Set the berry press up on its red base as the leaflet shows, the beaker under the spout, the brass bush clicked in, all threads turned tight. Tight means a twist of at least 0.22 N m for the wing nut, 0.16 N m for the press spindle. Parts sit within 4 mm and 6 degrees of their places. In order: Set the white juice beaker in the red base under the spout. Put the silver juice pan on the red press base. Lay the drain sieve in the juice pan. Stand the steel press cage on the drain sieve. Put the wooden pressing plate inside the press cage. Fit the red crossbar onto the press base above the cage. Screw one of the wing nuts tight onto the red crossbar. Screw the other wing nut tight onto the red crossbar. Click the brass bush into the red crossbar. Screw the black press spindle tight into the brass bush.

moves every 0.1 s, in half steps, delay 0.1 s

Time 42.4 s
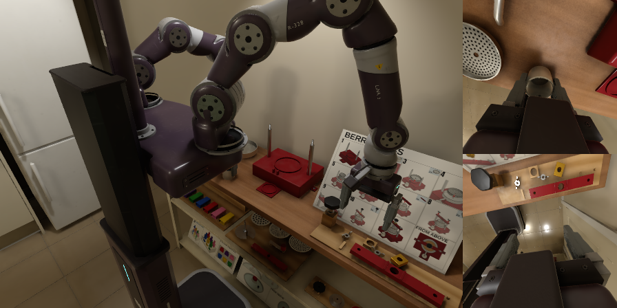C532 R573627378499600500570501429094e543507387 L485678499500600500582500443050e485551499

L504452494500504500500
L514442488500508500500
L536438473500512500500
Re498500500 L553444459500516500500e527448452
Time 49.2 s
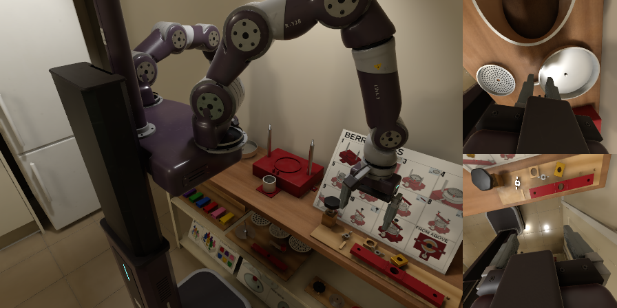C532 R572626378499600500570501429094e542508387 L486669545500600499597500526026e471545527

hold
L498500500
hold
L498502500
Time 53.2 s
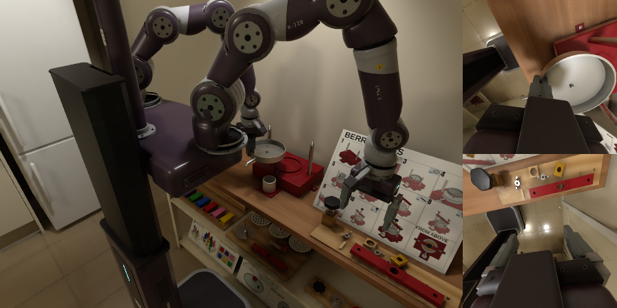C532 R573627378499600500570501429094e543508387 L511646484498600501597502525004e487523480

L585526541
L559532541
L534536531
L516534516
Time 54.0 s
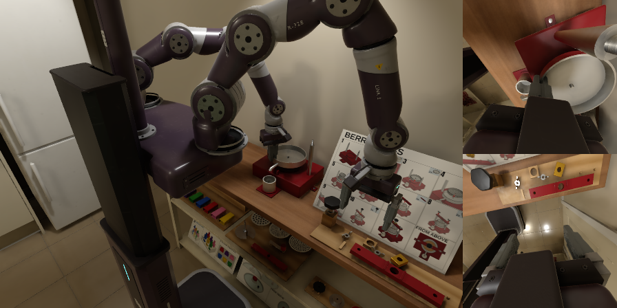C532 R572627378499600500570501429094e542507387 L531659492499600500597501525004e494542484

hold
L498504500500498498500
L498512498502496500500
L498516498
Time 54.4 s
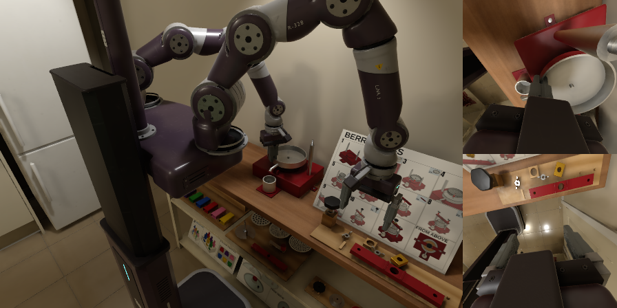C532 R573627378499600500570501429094e543507387 L531660492499600500597501526004e495543484

L500514500
L500512500
L498510500
hold
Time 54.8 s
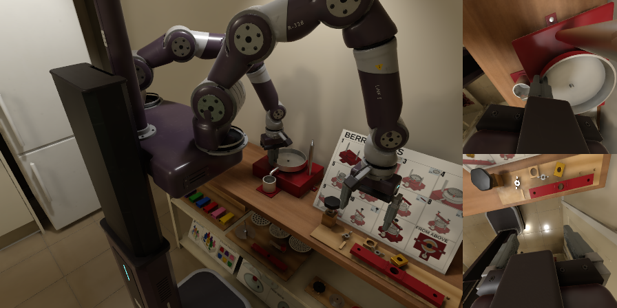C532 R573627378499600500570501429094e543507387 L531664492498600501596501527004e495547484

hold
hold
L498498500500500500512
hold
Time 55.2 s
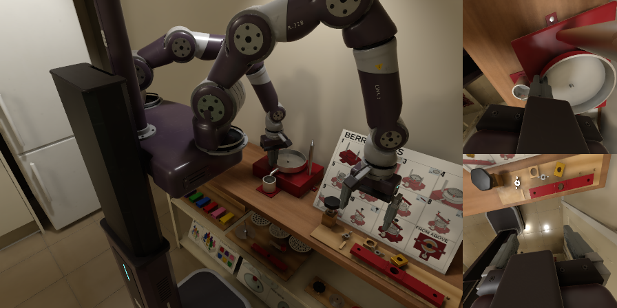C532 R573627378499600500570501429094e543507387 L531664492498600501596501527004e495547484

hold
hold
L496500500
hold
hold
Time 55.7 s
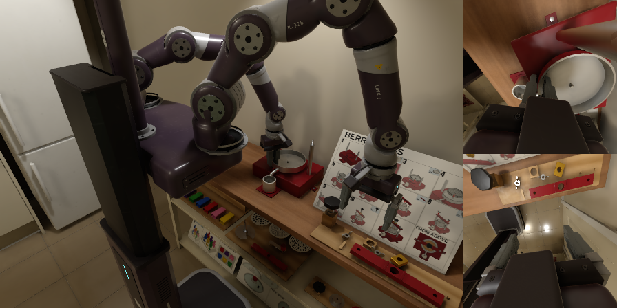C532 R573627378499600500570501429094e543507387 L531664492498600501596501527016e495548484

hold
L498480500
L496462500
L496454500
L490452500500502500500
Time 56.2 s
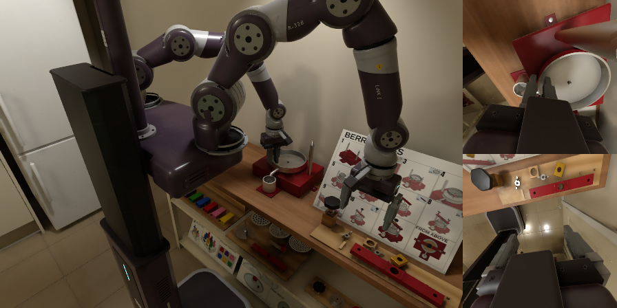C532 R573627378499600500570501429094e543507387 L531661492499600501596501527016e495544484

L472456508500512500500
L448466517500524500504
L420482529500540500500
L397498538500554500503
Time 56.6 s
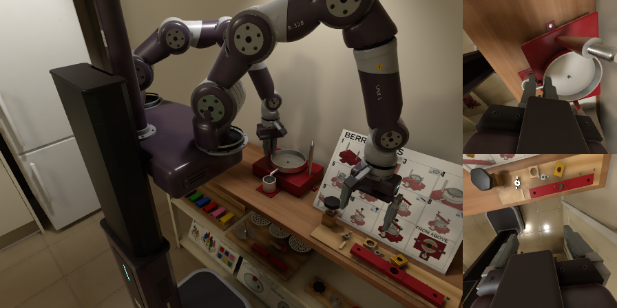C532 R573627378499600500570501429094e543507387 L526652494499600501598500519020e492534485

L385514542500564502500
L381524544500572502500
L381532544500574502500
L383538542500570500500
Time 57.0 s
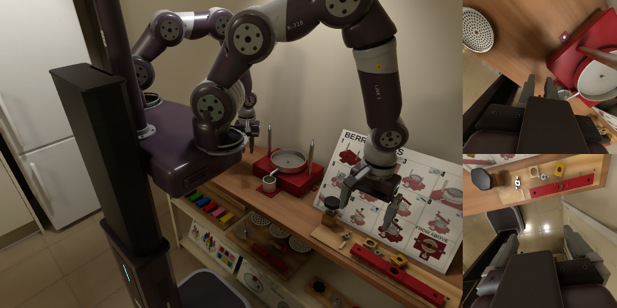C532 R572626378499600500570501429094e543507387 L503654502500600501596500473023e485529494

L385546542500562500500
L393552540500550502500
L410556533502530502500
L432556525502514502500
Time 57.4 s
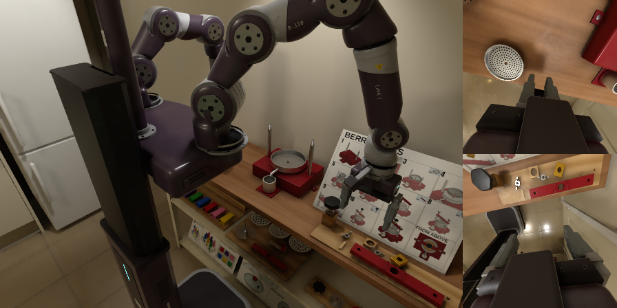C532 R573627378499600500570501429094e543508387 L480664511501600500575499434023e473537506

L464548517
L486538510
L498520506
L498506502
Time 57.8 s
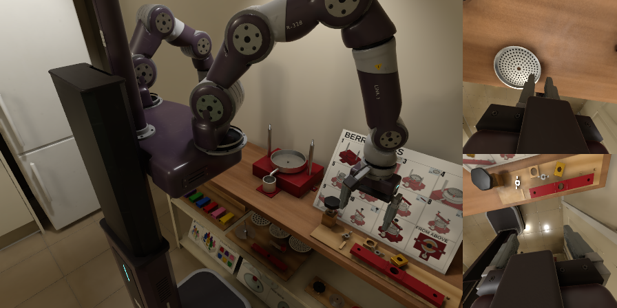C532 R572626378499600500570501429094e543508387 L470675514500600500571500429023e464548508

hold
hold
L498514500
L500528500
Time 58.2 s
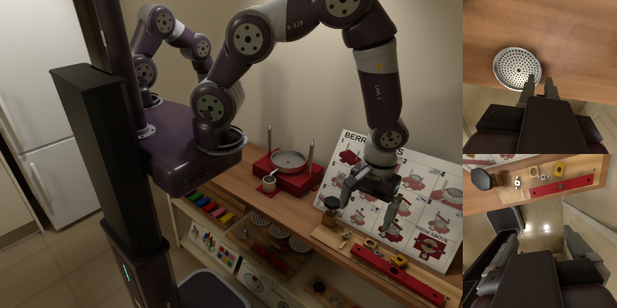C532 R572626378499600500570501429094e543508387 L470675514500600501571500429023e463549507

L500530500
L500526500
L498516500
hold
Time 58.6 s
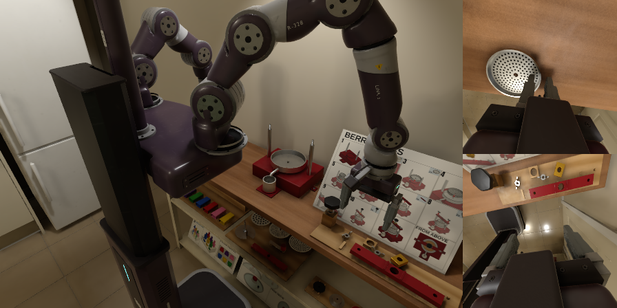C532 R573627378499600500570501429094e543508387 L471682514500600500571501429023e464555507

hold
hold
hold
L498500500500500500477
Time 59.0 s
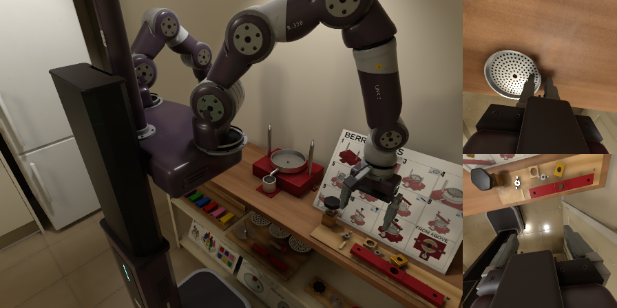C532 R572627378499600500570501429094e543508387 L471682514500600501571501429023e463556507

hold
L496498500
hold
hold
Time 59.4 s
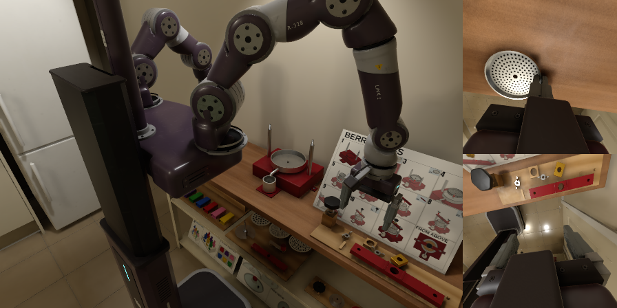C532 R573627378499600500570501429094e543508387 L471682514500600500571501429004e463556507

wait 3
L498484500
L500466498500502498500
L510446492500506498500
L522436484500512500500
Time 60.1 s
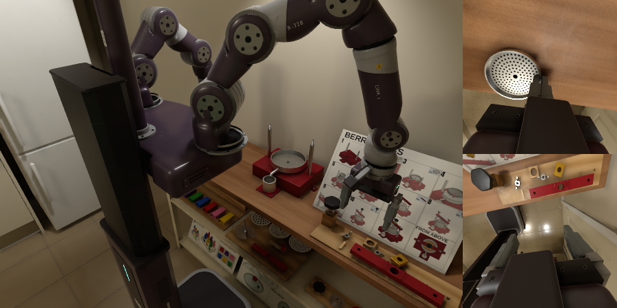C532 R573627378499600500570501429094e543508387 L471679514500600501570500429004e463552507

L544434469498520502500
L563438455498526502500
L575444445498532502500
L575450443498536500500
